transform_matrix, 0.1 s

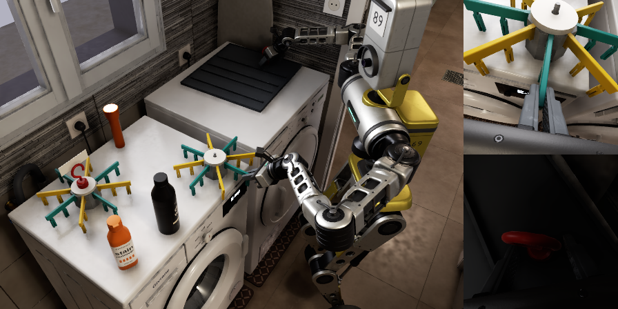R 280 -704 967, 35 -46 -82, -79 -61 0, 60. L 437 49 973, 62 -44 -65, -58 -81 0, 7. Base. Camera 544 935 1915, -4 -72 -69, -100 6 0
right matrix: 0.497 -0.793 0.351 0.280 -0.648 -0.609 -0.457 -0.704 0.576 0.000 -0.817 0.967; gripper: 0.060
left matrix: 0.530 -0.583 0.616 0.437 -0.380 -0.812 -0.442 0.049 0.758 0.000 -0.652 0.973; gripper: 0.007
base: 0.000 0.000 0.000

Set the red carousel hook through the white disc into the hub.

right matrix: 0.534 -0.772 0.345 0.281 -0.641 -0.636 -0.429 -0.704 0.551 0.008 -0.834 0.967
left matrix: 0.531 -0.583 0.614 0.437 -0.381 -0.812 -0.441 0.049 0.756 0.000 -0.654 0.973; gripper: 0.006
